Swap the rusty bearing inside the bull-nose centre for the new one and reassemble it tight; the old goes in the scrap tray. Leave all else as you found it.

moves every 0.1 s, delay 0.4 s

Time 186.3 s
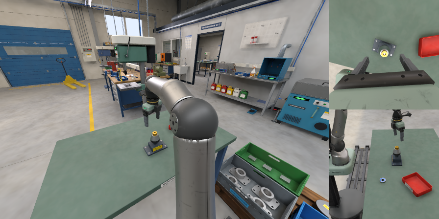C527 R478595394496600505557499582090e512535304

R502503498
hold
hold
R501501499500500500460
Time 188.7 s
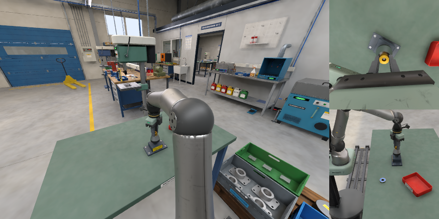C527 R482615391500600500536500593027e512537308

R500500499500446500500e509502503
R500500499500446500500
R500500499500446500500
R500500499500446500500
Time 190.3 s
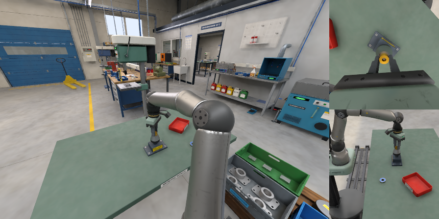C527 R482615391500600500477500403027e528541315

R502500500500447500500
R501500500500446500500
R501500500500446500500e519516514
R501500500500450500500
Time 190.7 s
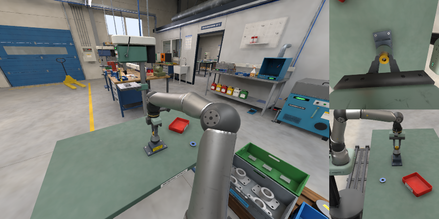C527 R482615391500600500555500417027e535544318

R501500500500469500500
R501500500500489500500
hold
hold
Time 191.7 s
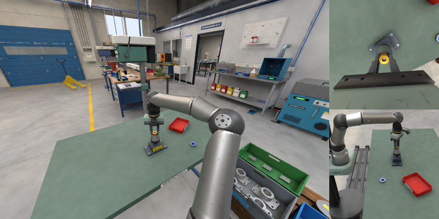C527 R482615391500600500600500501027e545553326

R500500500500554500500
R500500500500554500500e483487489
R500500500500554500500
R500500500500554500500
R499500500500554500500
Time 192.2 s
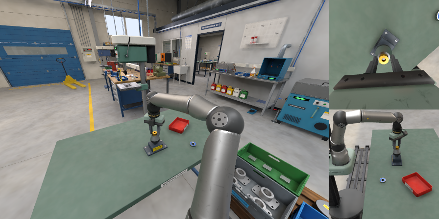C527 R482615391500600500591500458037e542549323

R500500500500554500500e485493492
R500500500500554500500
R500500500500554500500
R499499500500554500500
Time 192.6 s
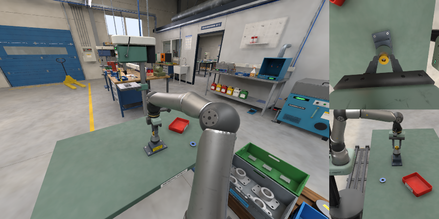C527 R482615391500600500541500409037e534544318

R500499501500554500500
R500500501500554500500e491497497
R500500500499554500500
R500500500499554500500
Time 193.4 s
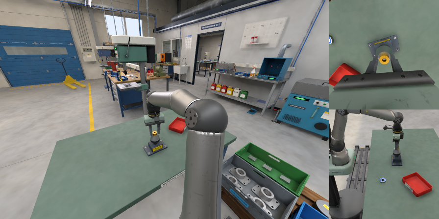C527 R482615391500600500403500476037e522539312

R500500500500554500500
R500500500500555500500
R499500500500554500500
R500500500500554500500
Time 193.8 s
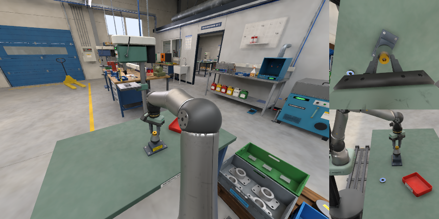C527 R482615391500600500416500555037e518538310

R500500500500554500500
R500500499500554500500e496500498
R500500500500554500500
R501500500500554500500
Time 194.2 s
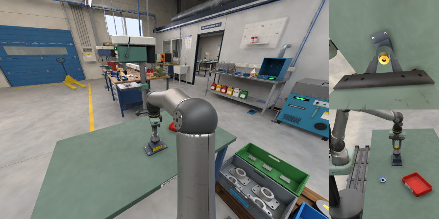C527 R482615391500600500484500599037e515537309

R499500500500550500500
R500500500500532500500
R500500500500508500463
R500500500500479500500
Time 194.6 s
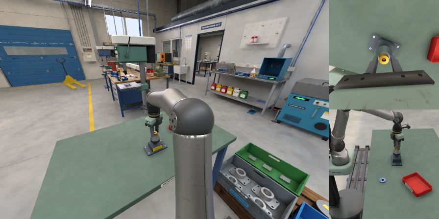C527 R482615391500600500561500579037e512537308

R500500500500456500500
R500500500500447500500e508501503
R500500500500446500500
R500500500500445500500
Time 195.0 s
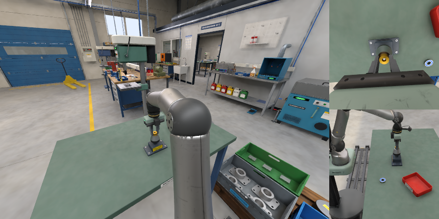C527 R482615391500600500583500555027e511537307

R500500500500445500500
R500500500500446500500
R500500500500446500500e509501503
R500500500500446500500
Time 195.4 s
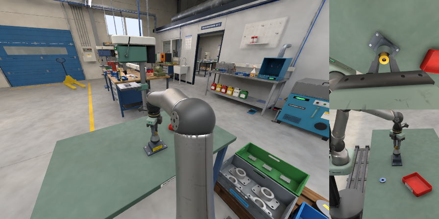C527 R482615391500600500519500598027e513537308

R500500500500446500500
R500500500500446500500
R500500500500446500500
R500500500500445500500e511502504
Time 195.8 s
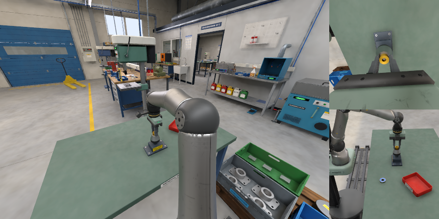C527 R482615391500600500441500581027e516537309

R500500500500445500500
R500500500500446500500
R500500500500446500500
R500500500500446501500e513504505
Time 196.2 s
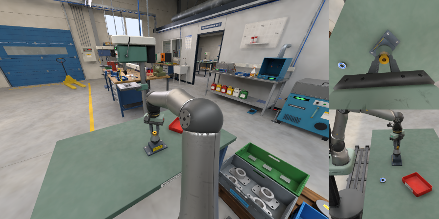C527 R482615391500600500401500512027e519538311

R500500500500446501500
R500500500500446500500
R500500500500446500500
R500500500500446500500e516508508
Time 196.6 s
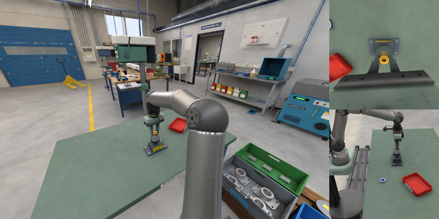C527 R482615391500600500424500435027e523539313

R500500500500445500500
R500500500500445500500
R500500500500446500500
R500500500499446500500e519512513
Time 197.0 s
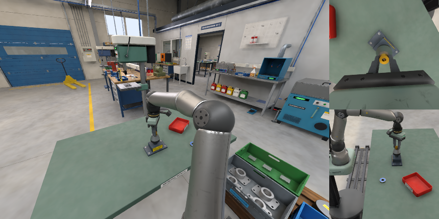C527 R482615391500600500495500400027e529541315

R500500500500446500500
R500500500500446500500
R500500500499450500500
R500500500500469500500
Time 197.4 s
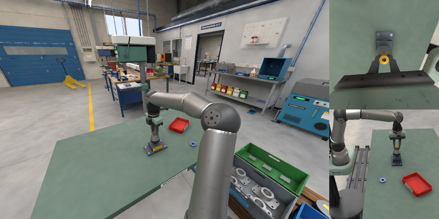C527 R482614391500600500571500429027e536545319

R500500500500489500500
hold
hold
R500500500500523500510
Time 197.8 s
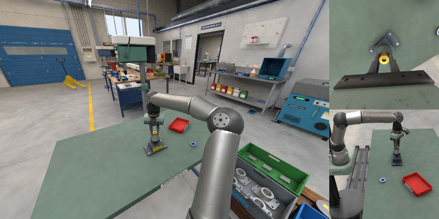C527 R482615391500600500600500497027e543551325

R500500500500546500500e487489490
R500500500500554500500
R500500500500554500500
R499500500500554500500
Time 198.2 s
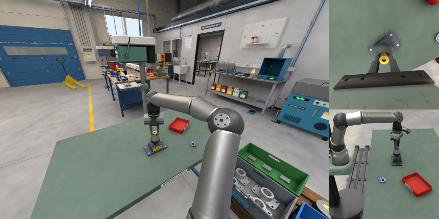C527 R482615391500600500600500496027e544552325

R500500500500554500500
R501500500500554500500e486492491
R500499499500554500500
R500500500500554500500
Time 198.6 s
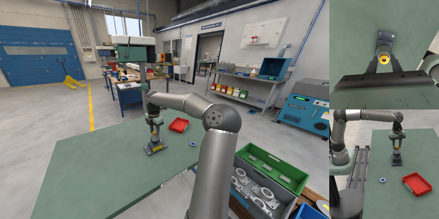C527 R482614391500600500566500425037e537546320

R500500500500554500500
R500500500500554500500
R500500500500554500500e490496496
R500500500500554500500
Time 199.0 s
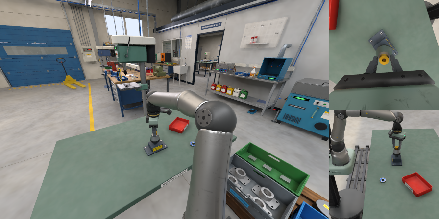C527 R482614391500600500490500400037e530542316

R500500501500554500500
R499500500500554500500
R500500500500554500500
R501500500500554500500e494499497
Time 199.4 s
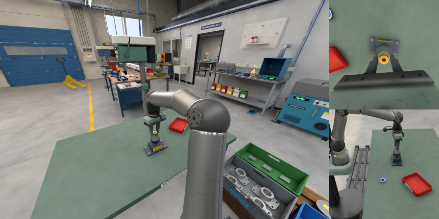C527 R482614391500600500421500439037e524539313

R500500500500554500500
R500500500500555500500
R499499500500554500500
R500500500500554500500
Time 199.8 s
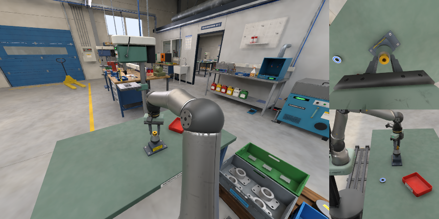C527 R482615391500600500401500517037e519538311

R500500500500554500500
R500500500500554500500e496499498
R501500500500554500500
R501500500500554500500
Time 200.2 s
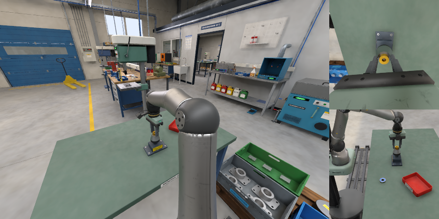C527 R482614391500600500445500584037e516537309

R499500500500554500500
R500500500500554500500
R500500500500551500500
R500500500500532500500
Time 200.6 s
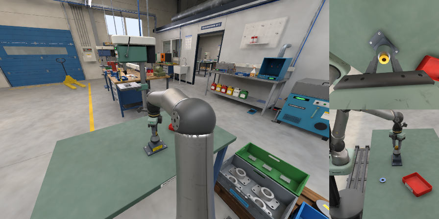C527 R482614391500600500524500597037e514537309

R500500500500507499463
R500500500500478499500
R500500500500456500500e508500502
R500500500500448500500
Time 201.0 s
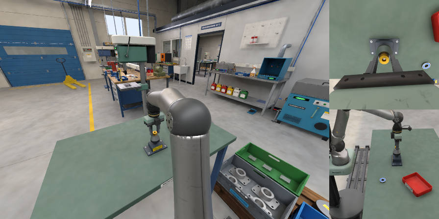C527 R482614391500600500584500554037e511537307

R500500500500446500500
R500500500500445500500
R500500500500446500500
R500500500500446500500
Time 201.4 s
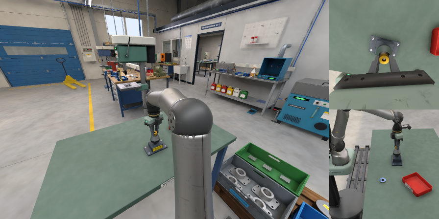C527 R482614391500600500557500582027e512537308

R500500500500446500500e509502503
R500500500500446500500
R500500500500446500500
R500500500500445500500
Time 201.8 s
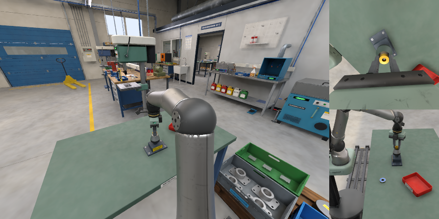C527 R482614391500600500478500598027e514537309

R500500500500445500500
R500500500500446500500e511502505
R500500500500446500500
R500500500500446500500
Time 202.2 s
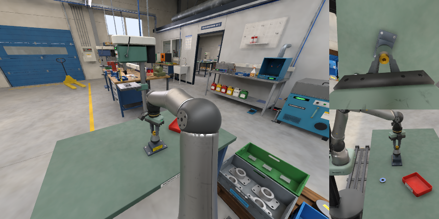C527 R482614391500600500414500551027e517538310

R500500500500446500500
R500500500500446500500e512504506
R500500500500446500500
R500500500500446500500
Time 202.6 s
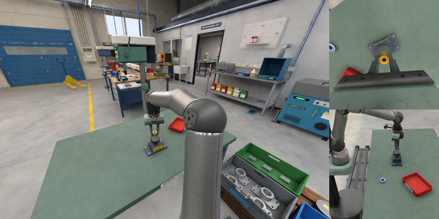C527 R482614391500600500404500471027e521538311

R500500500500446500500
R500500500500446500500e515507509
R500500500500446500500
R500500500500445500500
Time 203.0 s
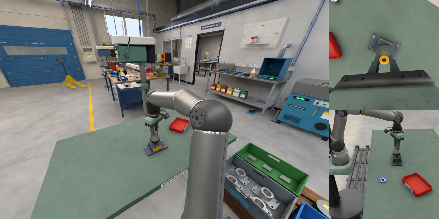C527 R482614391500600500456500410027e526540314

R500500500500446500500
R500500500500446500500e518512512
R500500500500446500500
R500500500500446500500
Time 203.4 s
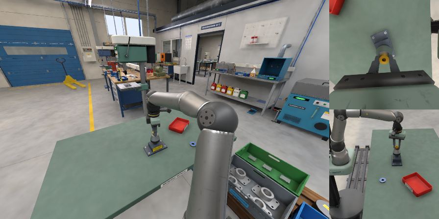C527 R482614391500600500536500407027e532543317

R500500500500450500500
R500500500500468500500
hold
hold
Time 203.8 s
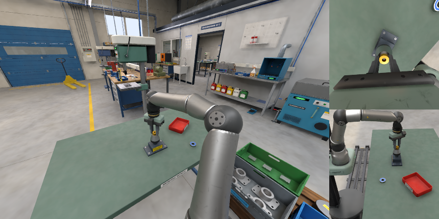C527 R482614391500600500593500463027e539547322

R500500500500500500500
hold
R500500500500504500510
R500500500500523500500e495496496
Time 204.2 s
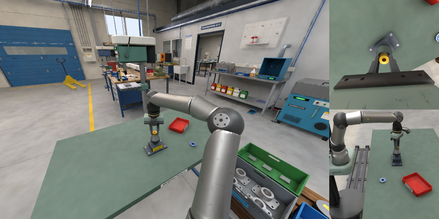C527 R482614391500600500600500501027e543551325

R500500500500543500500
R500500500500552500500
R500500500500554500500
R500500500500554500500
R500500500500554500500e484490491
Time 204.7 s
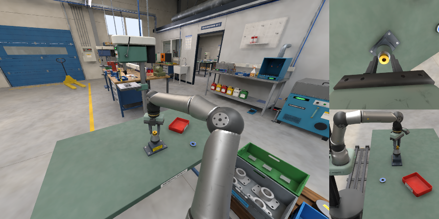C527 R482614391500600500597500477037e542550324

R500500500500554500500
R500500500500554500500
R499499500500554500500
R500500500500554500500e488496494
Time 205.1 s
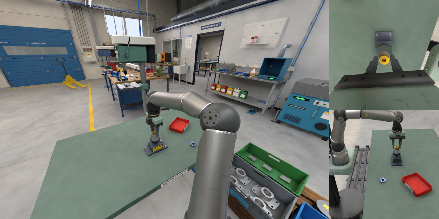C527 R482614391500600500550500413037e535544318

R500500500500554500500
R500500500500554500500
R500499500500554500500
R500500500500554500500
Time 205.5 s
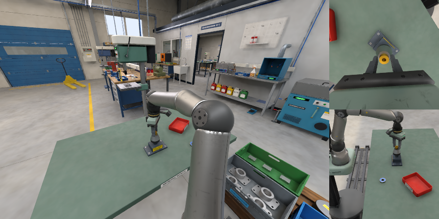C527 R482614391500600500470500405037e528541314

R500500500500554500500e493498497
R500500500500554500500
R501500500500555500500
R499500500500555500500
